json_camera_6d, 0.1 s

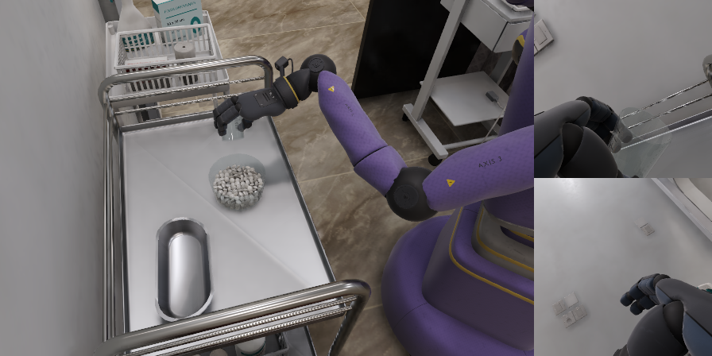R 362 -395 773, -42 72 -55, -83 -55 -9, 83, tips 17 -11 104, 26 92 107, 7 92 107. L -73 -106 806, -53 56 63, 71 -10 70, 39, tips 17 -10 106, 26 -65 107, 7 -65 107. Camera 1362, 1 -63 -78
{"right": {"position": [0.362, -0.395, 0.773], "rotation": [0.367, -0.425, -0.828, -0.832, -0.548, -0.087], "gripper": 0.083, "thumb": [0.017, -0.011, 0.104], "index": [0.026, 0.092, 0.107], "middle": [0.007, 0.092, 0.107]}, "left": {"position": [-0.073, -0.106, 0.806], "rotation": [-0.456, -0.820, 0.347, 0.711, -0.102, 0.695], "gripper": 0.039, "thumb": [0.017, -0.010, 0.106], "index": [0.026, -0.065, 0.107], "middle": [0.007, -0.065, 0.107]}}

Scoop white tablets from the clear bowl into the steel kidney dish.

{"right": {"position": [0.362, -0.395, 0.773], "rotation": [0.367, -0.425, -0.828, -0.832, -0.548, -0.088], "gripper": 0.083, "thumb": [0.017, -0.011, 0.104], "index": [0.026, 0.092, 0.107], "middle": [0.007, 0.092, 0.107]}, "left": {"position": [-0.074, -0.098, 0.798], "rotation": [-0.414, -0.766, 0.492, 0.766, -0.001, 0.643], "gripper": 0.025, "thumb": [0.019, -0.036, 0.101], "index": [0.026, -0.048, 0.101], "middle": [0.007, -0.055, 0.104]}}
